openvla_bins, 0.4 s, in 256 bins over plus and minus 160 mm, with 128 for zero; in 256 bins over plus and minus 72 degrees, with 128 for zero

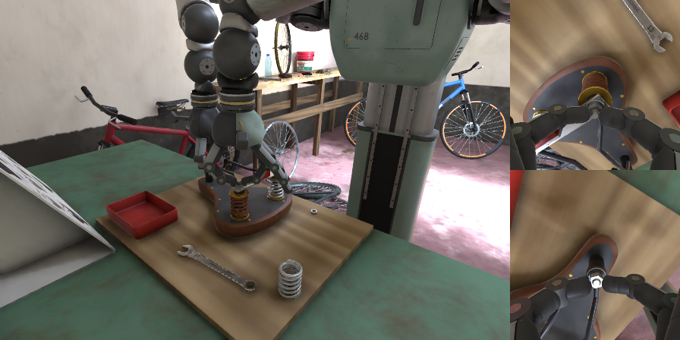R -115 -9 722, -1 92 40, 17 -39 91, 9, tips 0 -12 128, 23 95 135, 0 14 130, -23 94 136. L -30 29 563, -1 91 41, -100 2 -5, 7, tips 0 13 129, 23 -90 138, 0 -12 130, -23 -93 137. Base. Camera 368, 0 -92 -40

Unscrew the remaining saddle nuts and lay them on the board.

127 128 128 128 127 127 26 128 125 129 128 130 127 128 132 129 128 128 128 128 128 128 128 126 127 22 128 131 129 128 128 128 128 124 130 128 128 129 128 128 128
